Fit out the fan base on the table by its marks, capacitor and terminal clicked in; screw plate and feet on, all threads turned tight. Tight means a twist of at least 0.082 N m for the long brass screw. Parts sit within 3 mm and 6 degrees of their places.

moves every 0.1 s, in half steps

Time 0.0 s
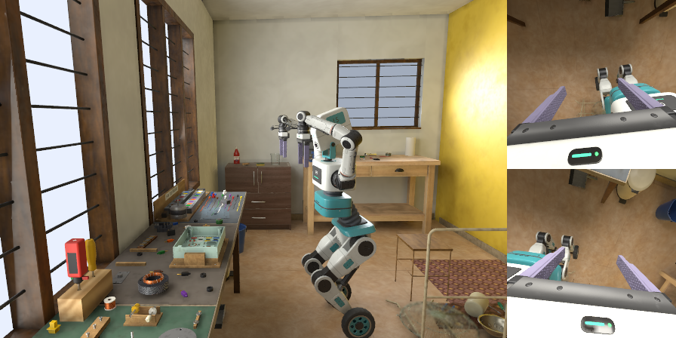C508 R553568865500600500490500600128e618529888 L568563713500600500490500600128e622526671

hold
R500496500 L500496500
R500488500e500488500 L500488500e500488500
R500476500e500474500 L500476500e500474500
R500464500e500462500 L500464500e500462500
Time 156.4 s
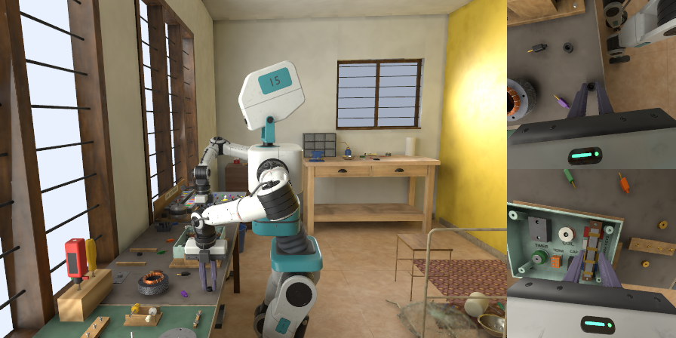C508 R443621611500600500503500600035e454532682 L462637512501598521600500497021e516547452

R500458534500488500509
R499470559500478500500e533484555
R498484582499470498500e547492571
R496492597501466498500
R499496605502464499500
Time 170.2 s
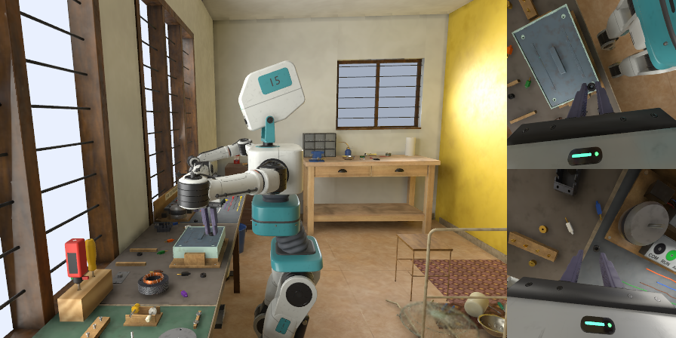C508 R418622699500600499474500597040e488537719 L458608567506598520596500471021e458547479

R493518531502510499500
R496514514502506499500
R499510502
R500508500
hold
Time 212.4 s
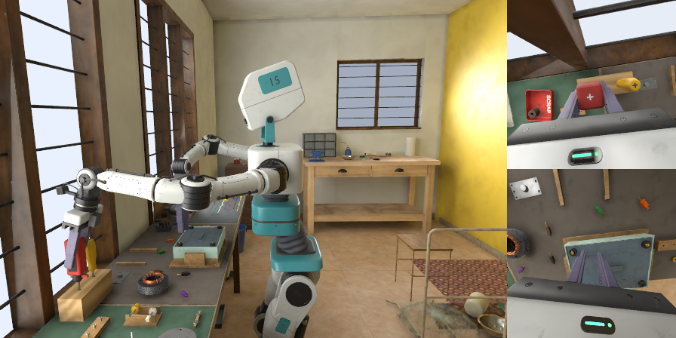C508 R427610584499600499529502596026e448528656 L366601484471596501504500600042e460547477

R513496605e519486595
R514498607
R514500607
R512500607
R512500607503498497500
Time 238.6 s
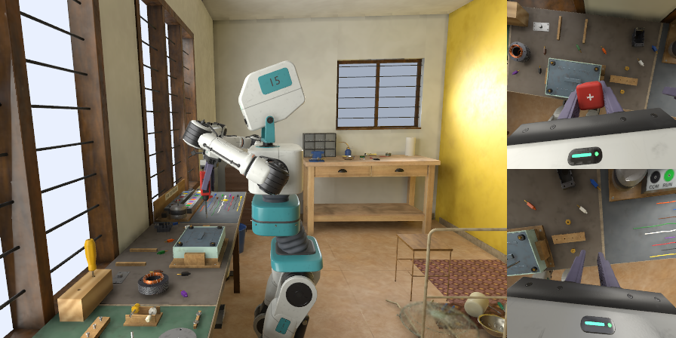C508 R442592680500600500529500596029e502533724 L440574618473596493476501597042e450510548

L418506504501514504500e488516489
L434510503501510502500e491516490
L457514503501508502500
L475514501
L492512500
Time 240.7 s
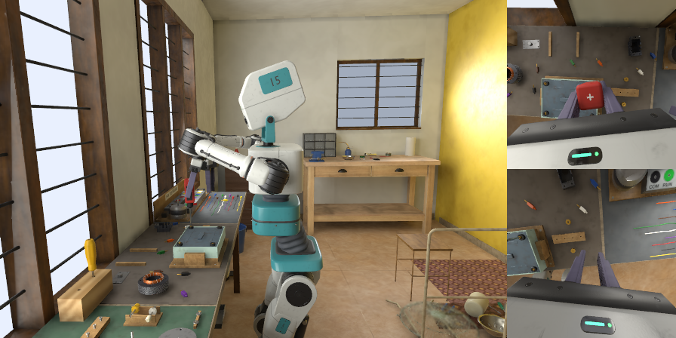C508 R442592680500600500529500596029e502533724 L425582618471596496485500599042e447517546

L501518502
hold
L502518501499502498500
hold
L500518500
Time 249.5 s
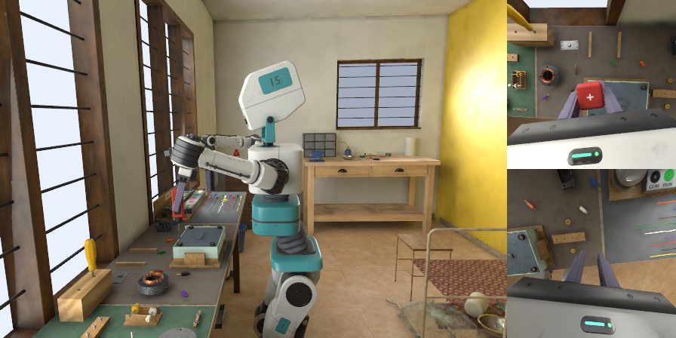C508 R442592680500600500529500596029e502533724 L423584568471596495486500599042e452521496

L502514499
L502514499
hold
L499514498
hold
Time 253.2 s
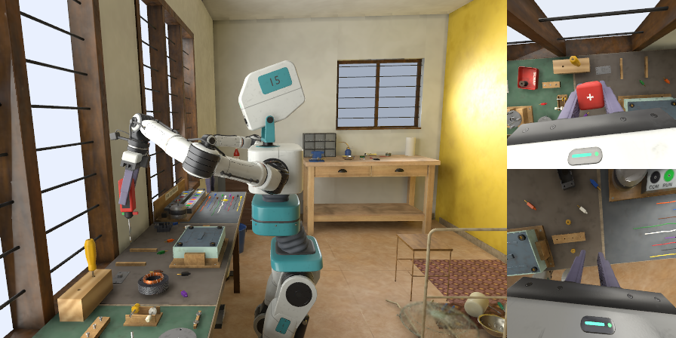C508 R442592680500600500529500596029e502533724 L391564519472596499495500600042e465524476

L443512415499504502500e502514493
L443520417499504502500e498512499
L444528419499506502500
L445532423499506502500
L448532426498504501500
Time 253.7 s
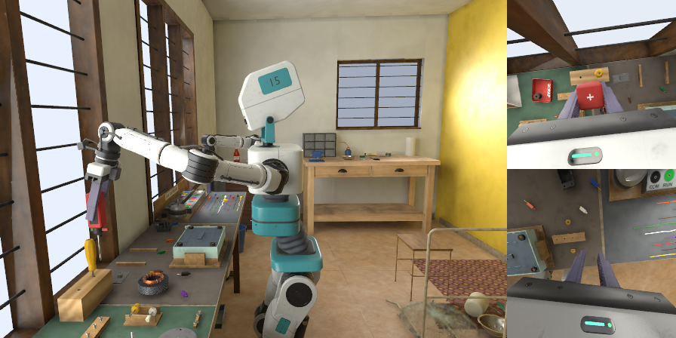C508 R442592680500600500529500596029e502533724 L375571496471596500500500600042e464529476

L453528437498504501500
L462524451499504502500
L474520468
L484516482
L491512492
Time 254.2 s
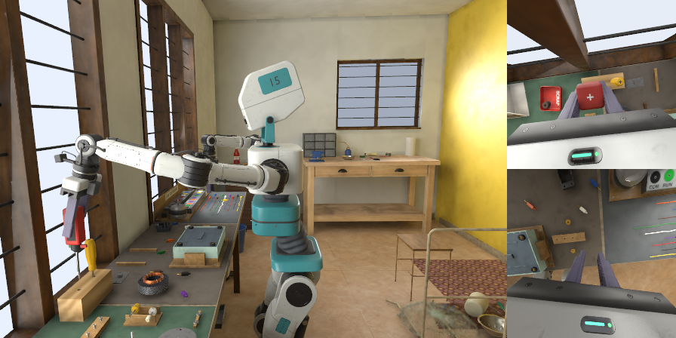C508 R442592680500600500529500596029e502533724 L367578484471596500503501600042e459532480

L498508499
L501504502
hold
hold
L501498502
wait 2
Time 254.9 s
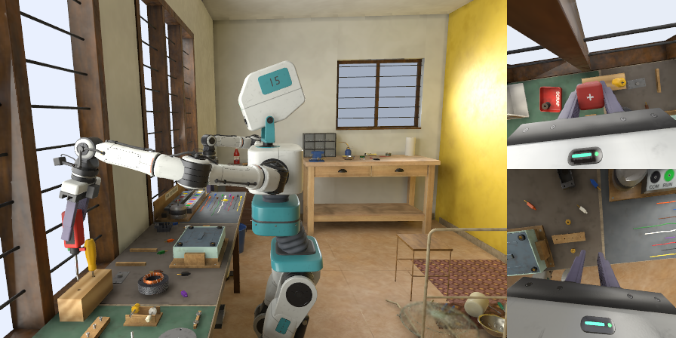C508 R442592680500600500529500596029e502533724 L366580484470596500503501600042e459533480

L501504502500502500500
L499510504
L499518504501502498500
L499524502
L499528502
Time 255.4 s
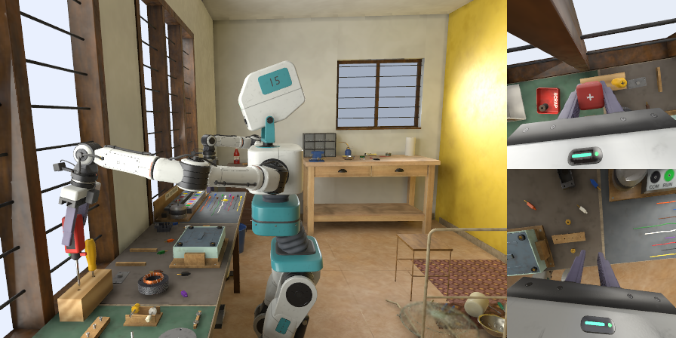C508 R442592680500600500529500596029e502533724 L366585484472596501504500600042e458534480

L501530502e504508493
L500534500e504510493
L502538499e504512493
L502544499
L502546499
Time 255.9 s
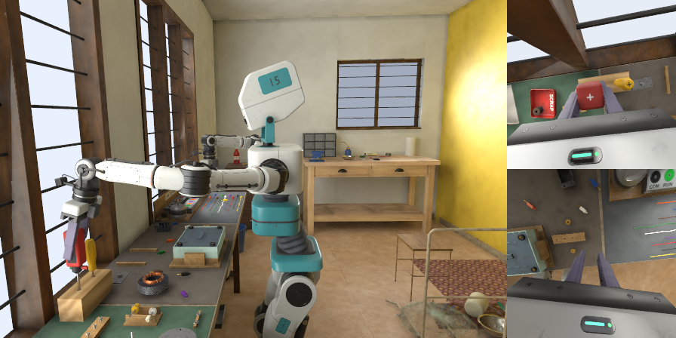C508 R442592680500600500529500596029e502533724 L366596484471596501504500600042e460538478

L502540499
L500530500
L500518500
L501508502
hold
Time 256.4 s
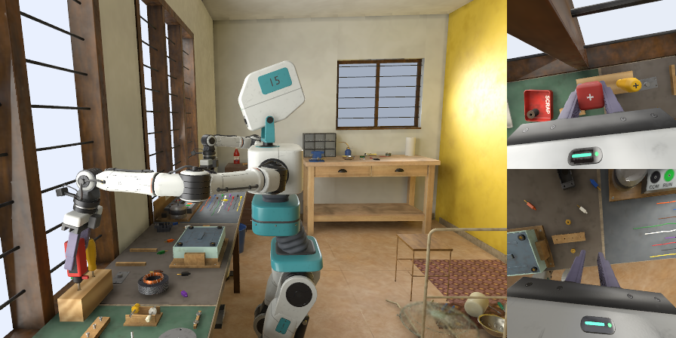C508 R442592680500600500529500596029e502533724 L366602485472596501504500600042e460541477

L502498499
hold
hold
L500500500500500500523
hold
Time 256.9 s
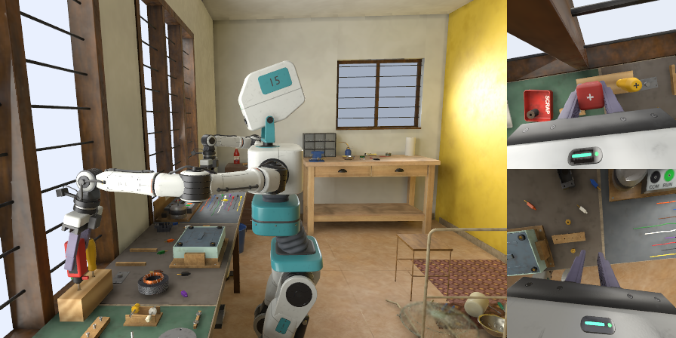C508 R442592680500600500529500596029e502533724 L366603484471596501504500600042e460542477

hold
hold
L502500501
hold
L502496499
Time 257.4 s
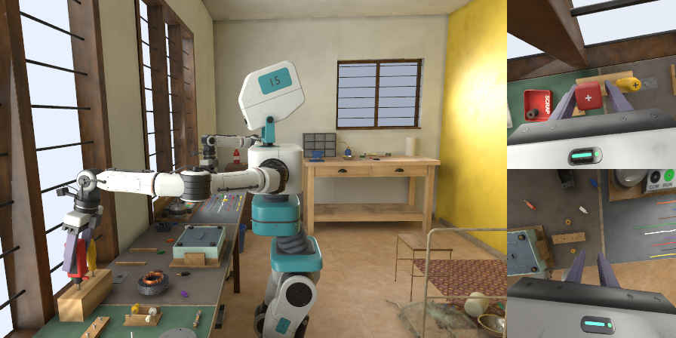C508 R442592680500600500529500596029e502533724 L366602485471596501504500600065e460542477

L500484500
L500468500
L500452500
L500440500
L500432500
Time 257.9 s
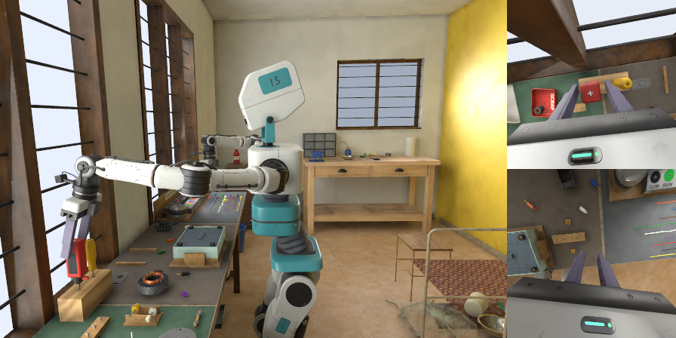C508 R442592680500600500529500596029e502533724 L366592484471596501504500600065e459538478

L501430502e494462514
L503432503499500498500e495464516
L518440511499500496500
L537454524500500494500
L557470537500500494500
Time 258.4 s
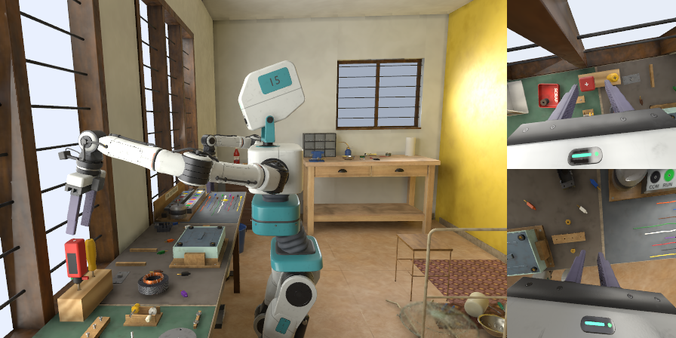C508 R442592680500600500529500596029e502533724 L371575488474597501504500600065e460530480

L576488550500500492500
L588498557499500490500
L592502560500500487500e535498471
L590502560500500487500e527494479
L592502560500500487500e524498482
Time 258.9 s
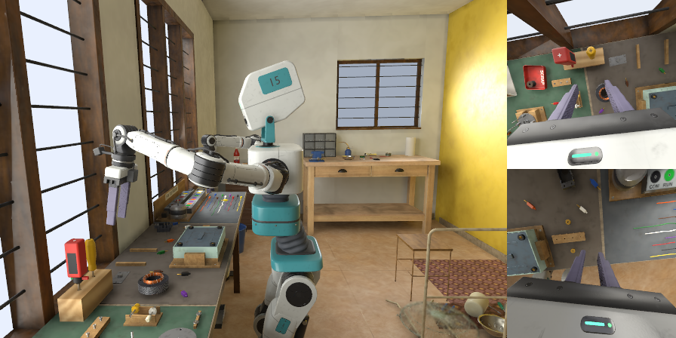C508 R442592680500600500529500596029e502533724 L395574504482598500504501600065e469530471

L592504560502500487500e519498486
L590510560502500487500
L587520557501500489500
L582536556501500489500
L577548554502500487500
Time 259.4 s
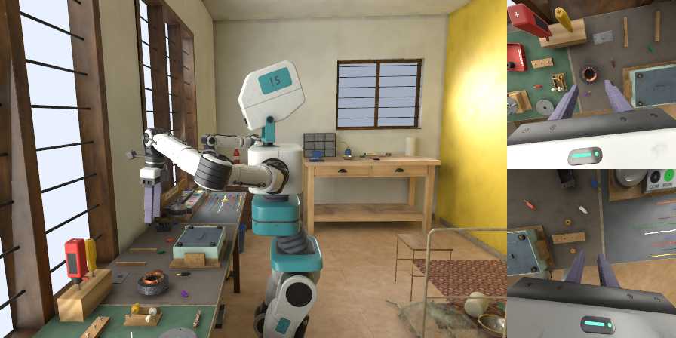C508 R442592680500600500529500596029e502533724 L418579519491600500504501600065e474531467

L573554549502500487500
L565550543501500489500
L557544537501500491500
L545534530502500493500
L529522518500500494500
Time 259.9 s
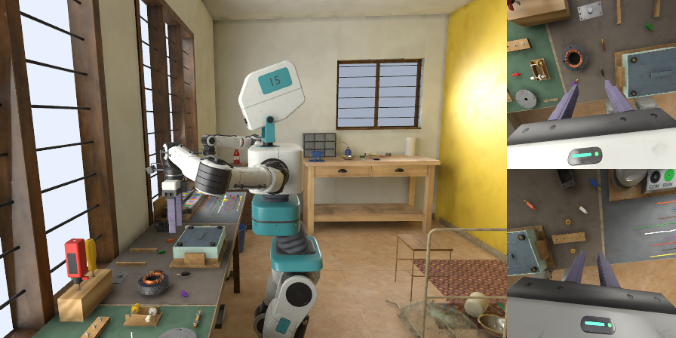C508 R442592680500600500529500596029e502533724 L433591529499600500504500600065e474534466

L514510510
L506504505
hold
hold
hold
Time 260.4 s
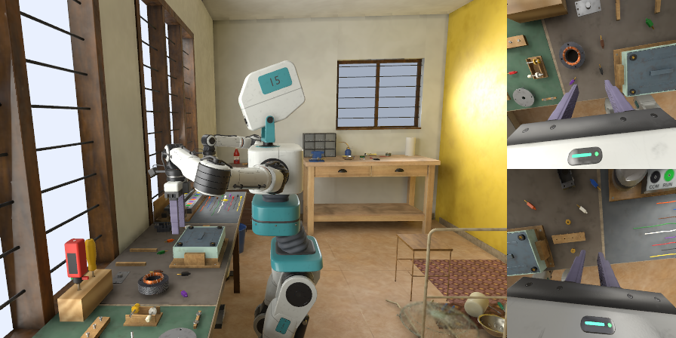C508 R442592680500600500529500596029e502533724 L434592530500600500504500600065e473535467

hold
hold
hold
hold
hold
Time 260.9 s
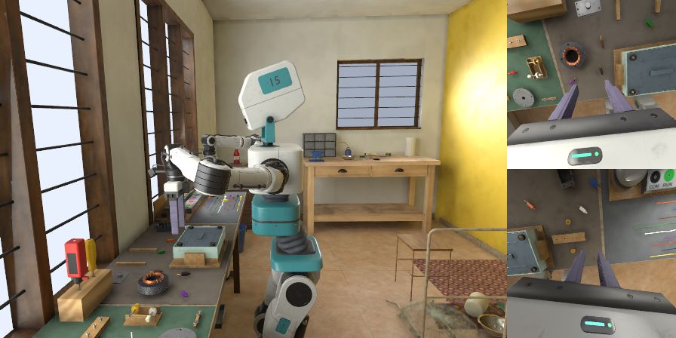C508 R442592680500600500529500596029e502533724 L434592530500600500504500600065e473535467

done
